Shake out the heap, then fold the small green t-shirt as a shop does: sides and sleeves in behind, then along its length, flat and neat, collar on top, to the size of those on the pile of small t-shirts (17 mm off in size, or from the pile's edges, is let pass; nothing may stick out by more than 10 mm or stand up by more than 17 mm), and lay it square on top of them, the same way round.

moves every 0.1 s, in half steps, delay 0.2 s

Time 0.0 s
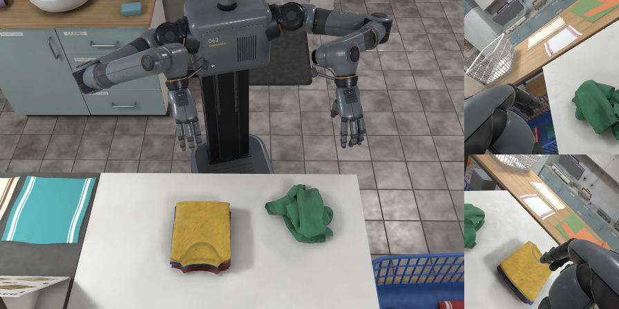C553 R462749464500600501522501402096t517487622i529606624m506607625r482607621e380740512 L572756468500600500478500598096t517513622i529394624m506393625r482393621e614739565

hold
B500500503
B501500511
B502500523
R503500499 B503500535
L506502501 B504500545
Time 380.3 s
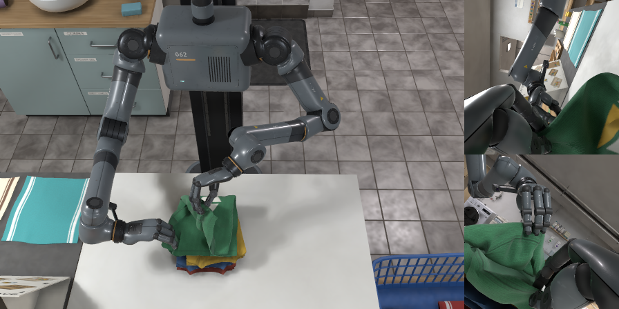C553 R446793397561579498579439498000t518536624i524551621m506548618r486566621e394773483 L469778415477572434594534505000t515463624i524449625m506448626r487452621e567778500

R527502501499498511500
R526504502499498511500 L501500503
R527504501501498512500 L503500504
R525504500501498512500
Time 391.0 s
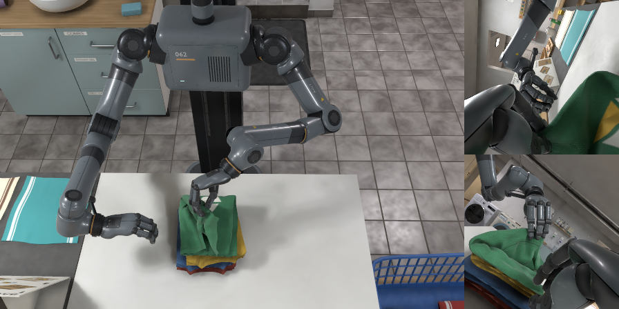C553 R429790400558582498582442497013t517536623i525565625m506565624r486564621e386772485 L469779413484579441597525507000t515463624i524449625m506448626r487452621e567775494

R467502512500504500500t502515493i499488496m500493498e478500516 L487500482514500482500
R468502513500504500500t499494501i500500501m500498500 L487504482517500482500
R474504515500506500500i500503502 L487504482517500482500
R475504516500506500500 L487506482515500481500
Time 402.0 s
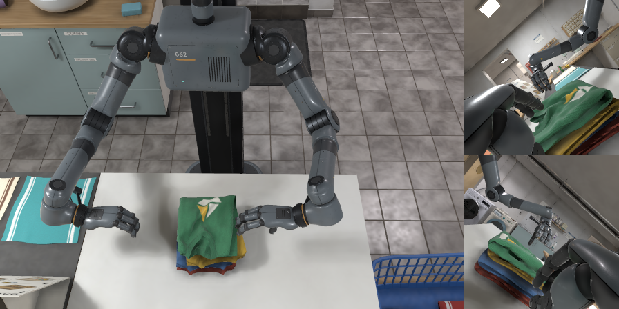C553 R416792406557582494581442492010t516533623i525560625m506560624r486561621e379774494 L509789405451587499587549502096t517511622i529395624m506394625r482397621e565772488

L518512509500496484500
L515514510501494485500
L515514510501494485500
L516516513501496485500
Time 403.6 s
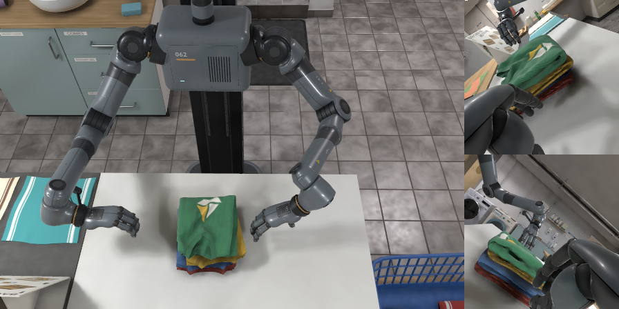C553 R416792406557582494581443492010t516533623i525560625m506560624r486561621e379774494 L522807414494600499598506516096t517513622i529394623m506393625r482393621e574771498

L494524499500500496500
L495518502500500496500
L497510501
hold
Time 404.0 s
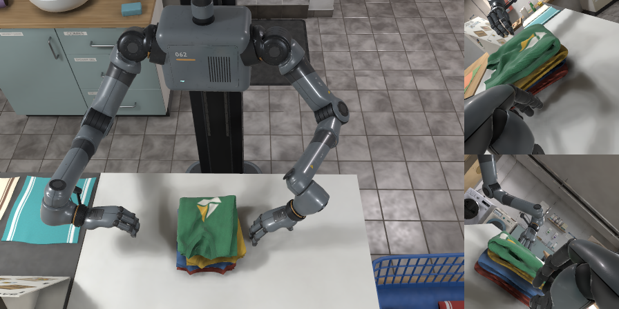C553 R416792406557582494581443492010t516533623i525560625m506560624r486561621e379774494 L521813413499600500599501517096t517513622i529394623m506393625r482393621e572772498

hold
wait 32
L496500500
L491500500
L488500498
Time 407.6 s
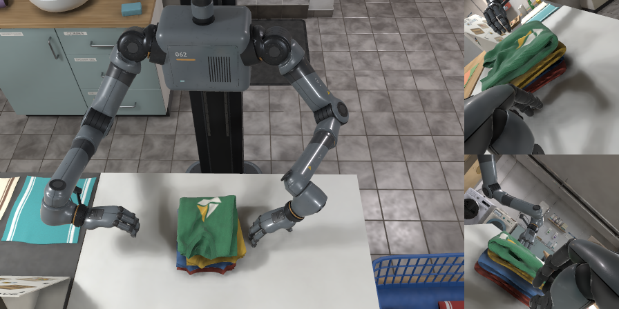C553 R416792406557582494581443492010t516533623i525560625m506560624r486561621e379774494 L520814414500600500599500517096t517513622i529394623m506393625r482393621e572772498

L486498497
L485498499
L483500498
L485500494500504500500
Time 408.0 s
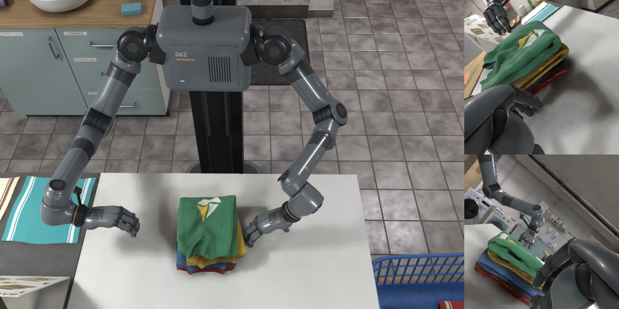C553 R416792406557582494581443492010t516533623i525560625m506560624r486561621e379774494 L517814413500600500599500517096t517513622i529394623m506393625r482393621e571772497

L486500492500506500500
L485500490500506500500
L487500491500506500500
L487500491500506500500
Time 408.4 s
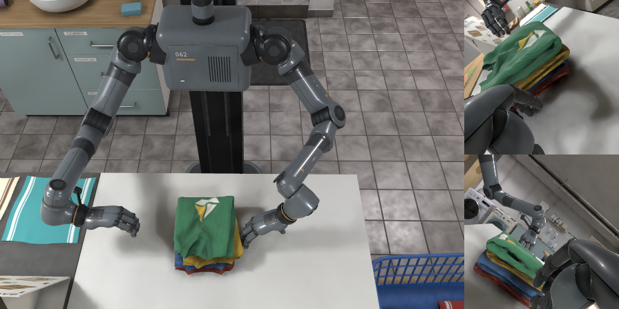C553 R416792406557582494581443492010t516533623i525560625m506560624r486561621e379774494 L514814412500600500599500514096t517513622i529394623m506393625r482393621e569772494

L487500491500508500500
L487500491500508500500
L489498492500506500500
L490498493500506500500
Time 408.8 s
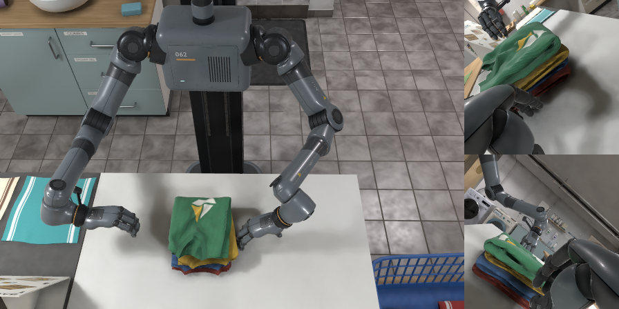C553 R416792406557582494581443492010t516533623i525560625m506560624r486561621e379774494 L511814410500600500600500508096t517513622i529394623m506393625r482393621e567772491

L490500493500506500500
L491500495
L495500497500502500500
hold
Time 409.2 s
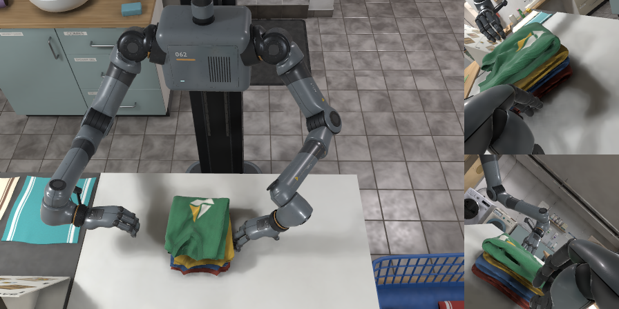C553 R416792406557582494581443492010t516533623i525560625m506560624r486561621e379774494 L509814408500600500600500504096t517513622i529394623m506393625r482393621e565771487

Lm500499499
hold
hold
hold
Lm500499500
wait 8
Lm500500501
hold
hold
hold
hold
Lm500500499
hold
hold
hold
hold
hold
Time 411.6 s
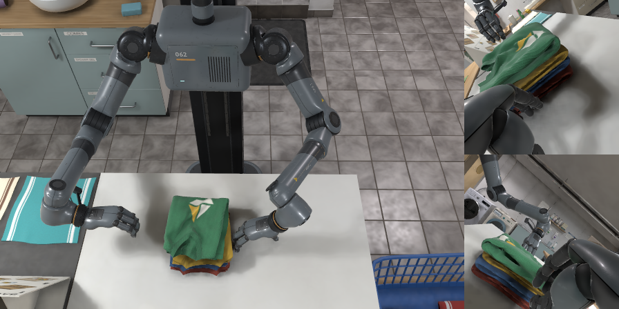C553 R416792406557582494581443492010t516533623i525560625m506560624r486561621e379774494 L509814408500600500600500504096t517513622i529394623m506393624r482393621e564771487

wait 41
L504496500
L511494501
L513490500
L511488501498502499500
L507482499
L504476500501502498500
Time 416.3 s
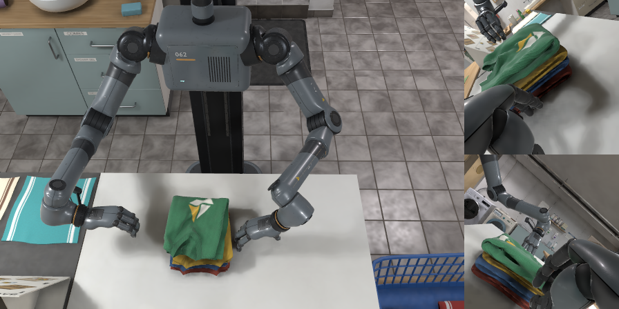C553 R416792406557582494581442492010t516533623i525560625m506560624r486561621e379774494 L510813408500600500600500503096t517513622i529394623m506393624r482393621e565771487

L501466498
L501462498499502497500
L501460498500502496500
L499462497
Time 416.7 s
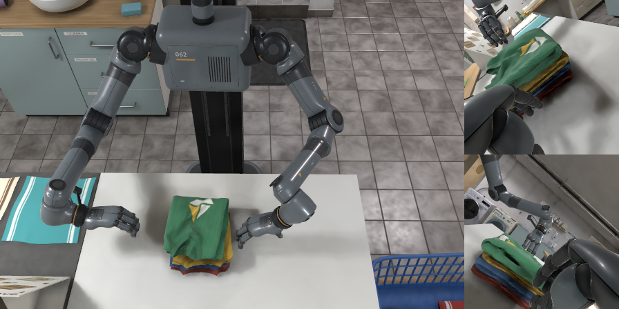C553 R416792406557582494581442492010t516533623i525560625m506560624r486561621e379774494 L512808407501600500600499502096t517513622i529394623m506393624r482393621e566769486

L496462495501502498500
L493462496501502498500
L488462493500502496500
L481464492
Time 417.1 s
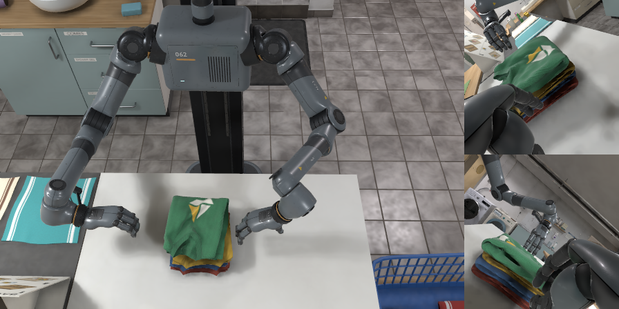C553 R416792406557582494581443492010t516533623i525560625m506560624r486561621e379774494 L511800407503600500600497501096t517513622i529394623m506393624r482393621e567766484

L474466493
L472474494501502498500
L472484494499502497500
L470492493
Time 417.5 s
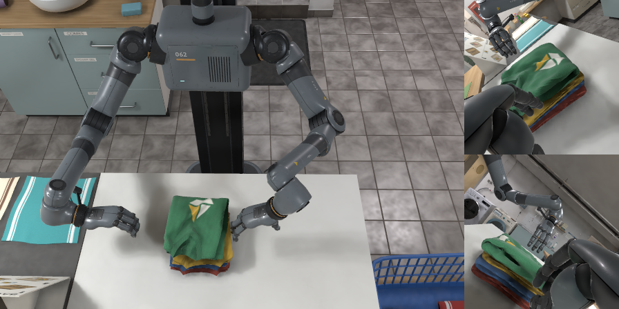C553 R416792406557582494581443492010t516533623i525560625m506560624r486561621e379774494 L508792405505600500600495500096t517513622i529394623m506393624r482393621e565763479

L465498493
L461500493
L460502494
L466504496500500500500
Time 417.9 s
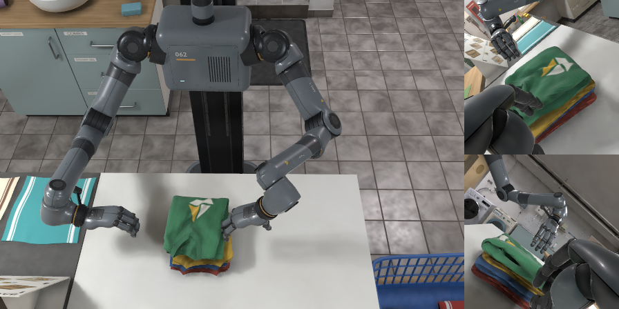C553 R416792406557582494581443492010t516533623i525560625m506560624r486561621e379774494 L501789404507600500600493499096t517513622i529394623m506393624r482393621e561762475

L476510498
L487514500
L492518498
L494522499500500500500
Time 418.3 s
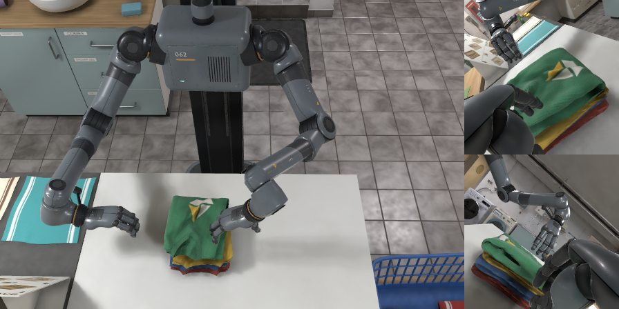C553 R416792406557582494581443492010t516533623i525560625m506560624r486561621e379774494 L493791403507600500600493499096t517513622i529394623m506393624r482393621e557762473

L497522501
L500518500
hold
L500502500
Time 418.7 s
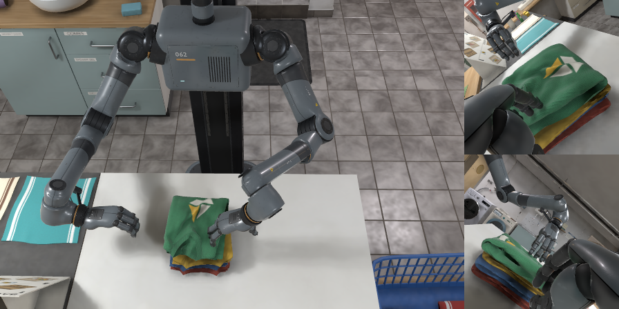C553 R416792406557582494581443492010t516533623i525560625m506560624r486561621e379774494 L492795402507600500600493499096t517513622i529394623m506393624r482393621e556764473

hold
hold
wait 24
L500506500
L500510500
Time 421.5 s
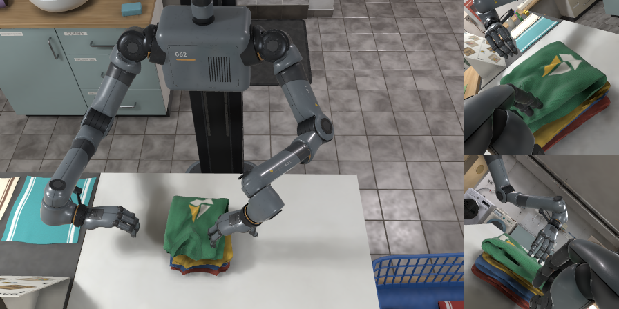C553 R416792406557582494581443492010t516533623i525560625m506560624r486561621e379774494 L492796402507600500600493499096t517513622i529394623m506393624r482393621e556764474

L500508500
hold
hold
hold
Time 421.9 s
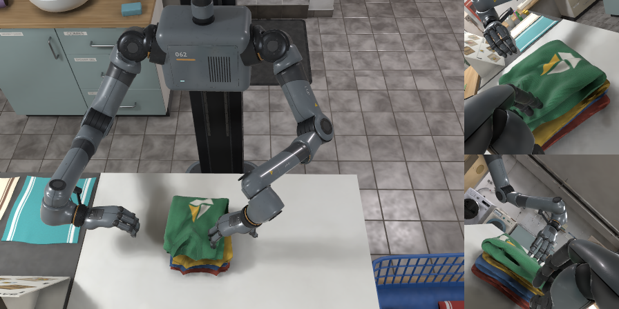C553 R416792406557582494581443492010t516533623i525560625m506560624r486561621e379774494 L492798402507600500600493499096t517513622i529394623m506393624r482393621e556764474

Lm500500501
hold
L500504500m500501501
L500506500
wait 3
Lm500500499
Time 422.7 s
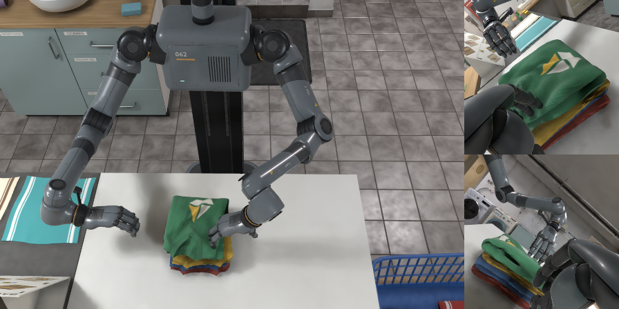C553 R416792406557582494581443492010t516533623i525560625m506560624r486561621e379774494 L492798402506600500600494499096t517513622i529394623m506393625r482393621e556764474

Li500501500
L504504502
L505502503
L508502502
L510502503m500501501
L510502503
L510502503i500502500
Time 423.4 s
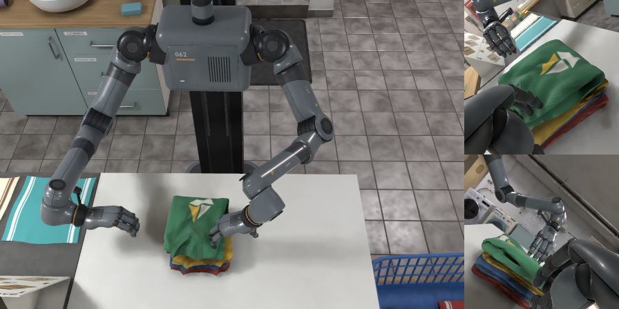C553 R416792406557582494581442492010t516533623i525560625m506560624r486561621e379774494 L493798403506600500600494499096t517513622i529394623m506392624r482393621e556765474

L510502503i500503501
L511502501i500504501m500503501
L509502500i499505501
L506502501i499506502m500504501
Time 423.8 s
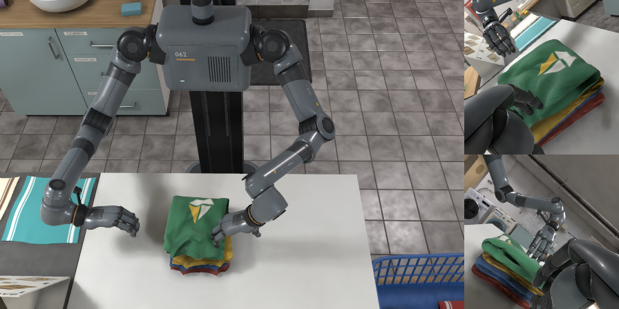C553 R416792406557582494581442492010t516533623i525560625m506560624r486561621e379774494 L495798403506600500600494499096t517513622i529395623m506391624r482393621e557765475

Li499505502
Li499506502
Lm500503501
hold
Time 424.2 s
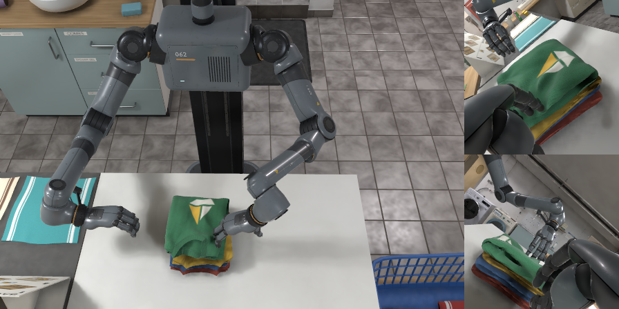C553 R416792406557582494581442492010t516533623i525560625m506560624r486561621e379774494 L496798403506600500600494499096t517513622i528400625m506392625r482393621e558765476

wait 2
Li500501500m500502500
hold
Li500500499
Li500499500m500501500
hold
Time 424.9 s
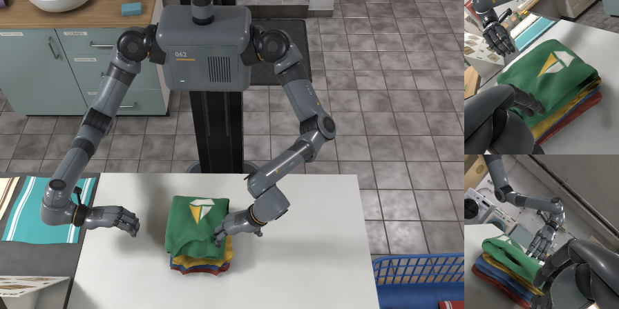C553 R416792406557582494581442492010t516533623i525560625m506560624r486561621e379774494 L496798403506600500600494499096t517513622i528404626m506394625r482393621e558765476

Li500502501
Li500501500m500501500
hold
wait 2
Lm500500501
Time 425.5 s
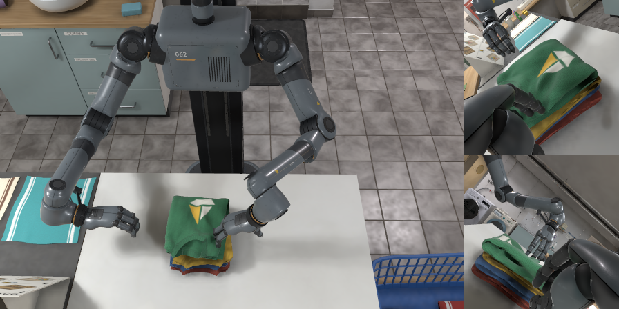C553 R416792406557582494581442492010t516533623i525560625m506560624r486561621e379774494 L496798403506600500600494499096t517513622i528403626m506394624r482393621e558765476

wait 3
Li500501500
hold
hold
Li500502501
Li500503501
Li500502501m500501500
hold
Lm500500499
Li500500499
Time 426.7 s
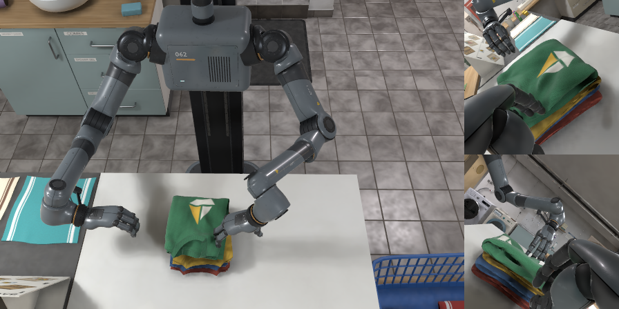C553 R416792406557582494581442492010t516533623i525560625m506560624r486561621e379774494 L496798403506600500600494499096t517513622i528405626m506393625r482393621e558765476

Li500499499
Li500498499
Li500499500
Li500500501
Lm500501501
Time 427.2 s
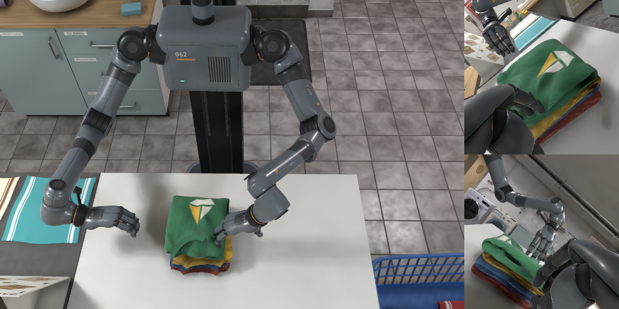C553 R416792406557582494581442492010t516533623i525560625m506560624r486561621e379774494 L496798403506600500600494499096t517513622i528403625m506393624r482393621e558765476

hold
Li500500499
Li500498499
Li500497499
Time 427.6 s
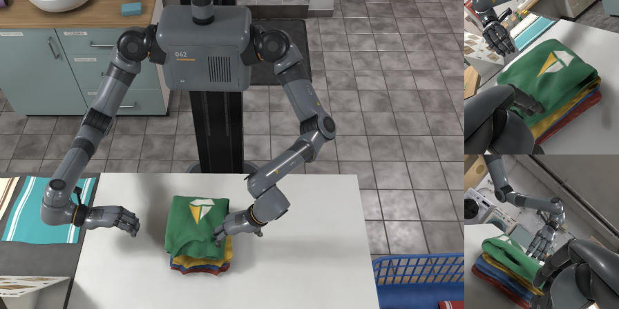C553 R416792406557582494581443492010t516533623i525560625m506560624r486561621e379774494 L496798403506600500600494499096t517513622i528404626m506393624r482393621e558765476

Li500497499
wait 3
Li500500501
Li500501501
hold
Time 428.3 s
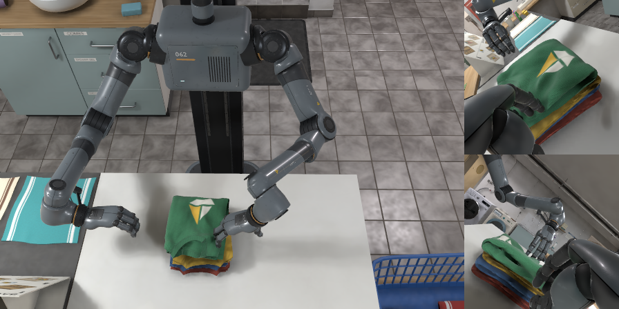C553 R416792406557582494581442492010t516533623i525560625m506560624r486561621e379774494 L496798403506600500600494499096t517513622i528401625m506393624r482393621e558765476

Li500501500
Li500499499
hold
Li500498499
hold
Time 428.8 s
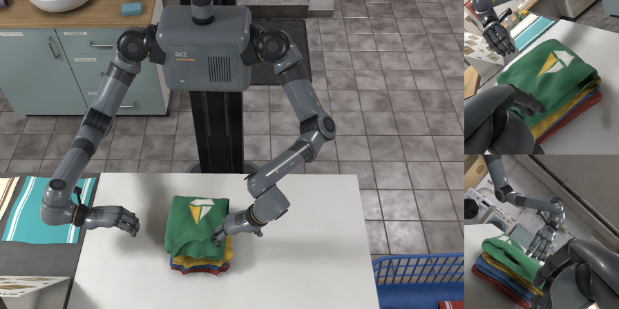C553 R416792406557582494581442492010t516533623i525560625m506560624r486561621e379774494 L496798403506600500600494499096t517513622i528402626m506393625r482393621e558765476

hold
Li500501500
hold
Li500502501
Li500503501
Lm500500501
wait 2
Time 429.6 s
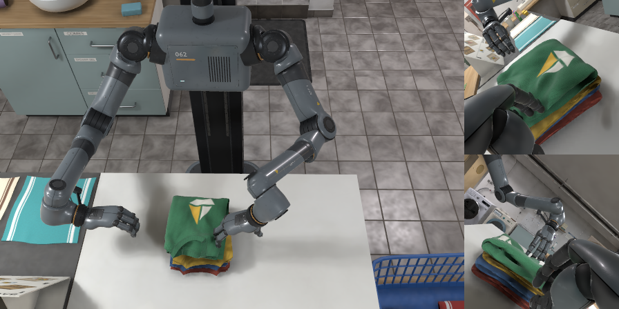C553 R416792406557582494581442492010t516533623i525560625m506560624r486561621e379774494 L496798403506600500600494499096t517513622i528402625m506393625r482393621e558765476

hold
hold
hold
Lm500501500
hold
hold
Lm500500499
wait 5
Lm500500501
hold
hold
hold
Lm500501500
hold
hold
L502502501501496498500
L505502503501494498500
L507502504498492499500
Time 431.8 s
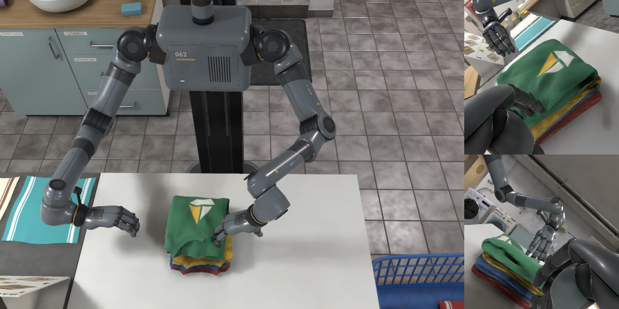C553 R416792406557582494581442492010t516533623i525560625m506560624r486561621e379774494 L496798403506600500600494499096t517513622i528404626m506393624r482393621e558765476

L507502504498490499500
L508502506501490498500i500501500
L508502506501490498500
L506502506500490500500i501493499m500501501
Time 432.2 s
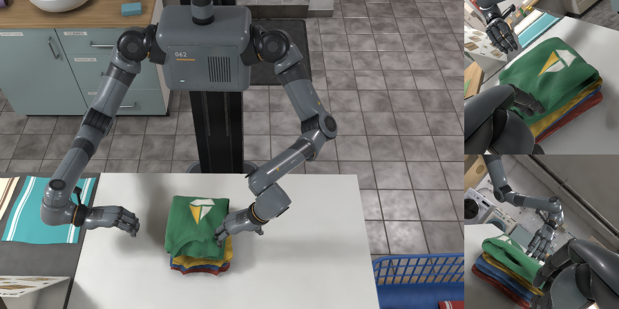C553 R416792406557582494581442492010t516533623i525560625m506560624r486561621e379774494 L497798404506600500600494505096t517513622i528404626m506392624r482393621e560766478

L504500505500490500500i501491498
L504498505500494500500i501491498
L504500505500496500500
hold
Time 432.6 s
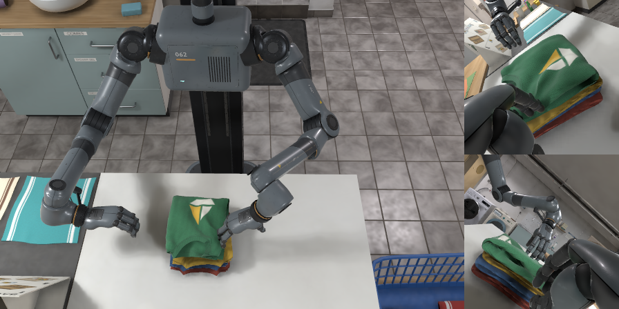C553 R416792406557582494581442492010t516533623i525560625m506560624r486561621e379774494 L498798405507600501599493512096t517513622i529398625m506393625r482393621e561767480

L500500500m500500499
hold
hold
hold
hold
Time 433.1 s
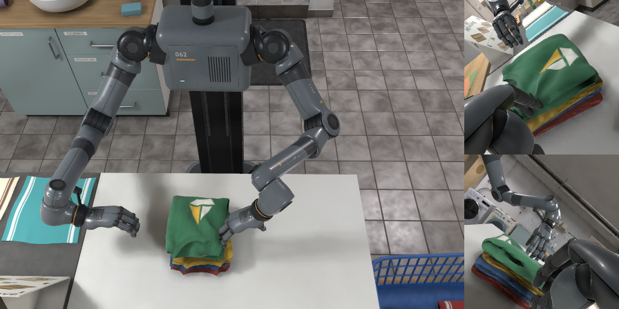C553 R416792406557582494581442492010t516533623i525560625m506560624r486561621e379774494 L499798406507600501599493514096t517513622i529394624m506393624r482393621e562767481

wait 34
L500488500t500492502i500502501m500502501r500501500
L500476500t500486502i499507501m500508500r501507500
L500470500499500502500t500482501i499511501m500512500r501512500
L502472501500500504500t500487500i499512500m500511500r501511500
L504474502499502511500t500489500i499511500m500512500r501511500
